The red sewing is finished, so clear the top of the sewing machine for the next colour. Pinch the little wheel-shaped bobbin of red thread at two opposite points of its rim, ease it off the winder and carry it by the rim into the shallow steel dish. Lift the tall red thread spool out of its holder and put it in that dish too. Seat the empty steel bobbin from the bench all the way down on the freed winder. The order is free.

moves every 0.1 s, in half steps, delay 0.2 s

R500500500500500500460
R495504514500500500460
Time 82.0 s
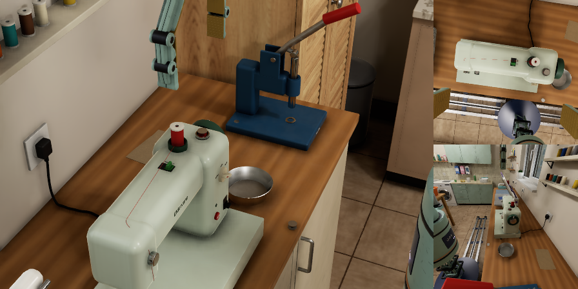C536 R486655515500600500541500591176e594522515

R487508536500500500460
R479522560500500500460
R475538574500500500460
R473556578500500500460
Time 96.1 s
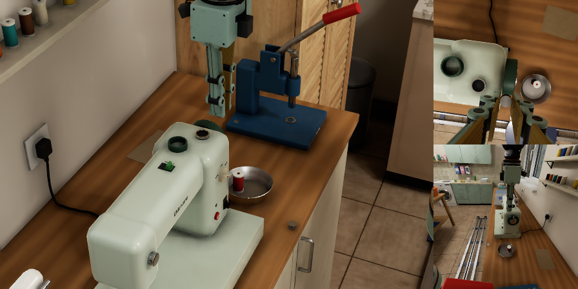C536 R500709567499600498541502591019e579538572

R549570558
R540586546
R532594537
R524600528
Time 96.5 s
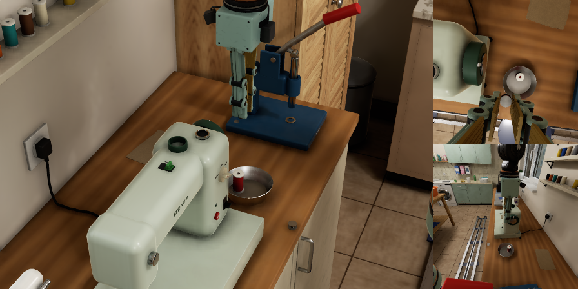C536 R511722580500600498541502591019e578538580

R520602523
R515602517
R513602513
R510596510
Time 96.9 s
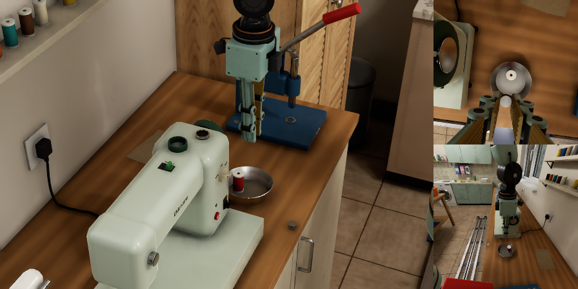C536 R516743586501600499541501591019e563548584

R508586509
R505562506
R503540502
R502516501
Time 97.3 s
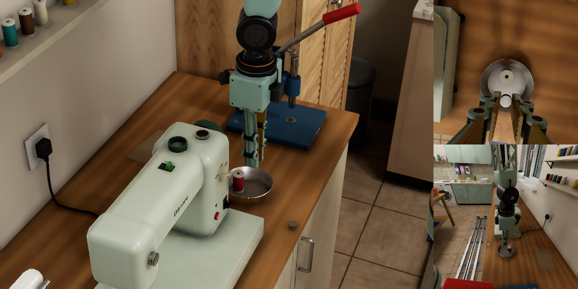C536 R518761588501600499541500591019e545562587

hold
hold
hold
R500518497
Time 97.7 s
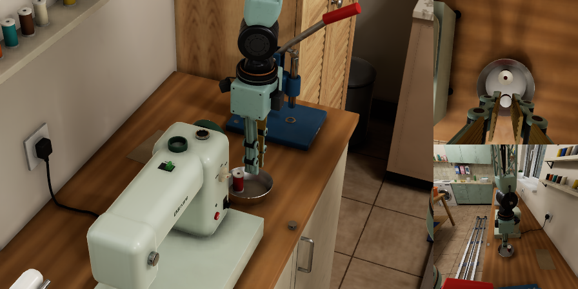C536 R518767589500600500541500591019e541566587

R501538496
R500556497
R500560500
R499552502
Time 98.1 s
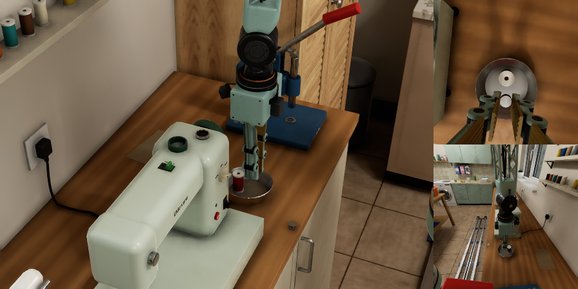C536 R518772588501600500541500591019e538569587

R500538500
R503522500
R500514500
hold
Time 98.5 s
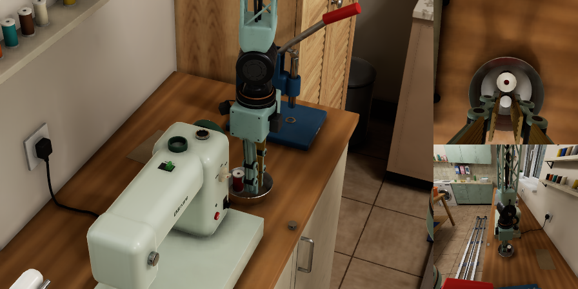C536 R518782588501600500541500591019e529579588

hold
R500502500500500500513
hold
hold
hold
